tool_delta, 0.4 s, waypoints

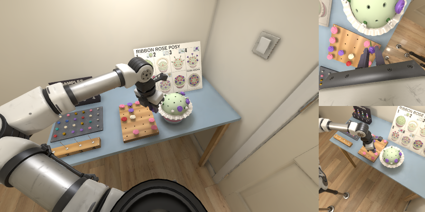R -25 448 408, 16 98 14, 80 -4 -60, 18. Base. Camera 1376, 0 72 69, 100 0 0

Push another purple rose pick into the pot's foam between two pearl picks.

R532525496500523513498 B500500500
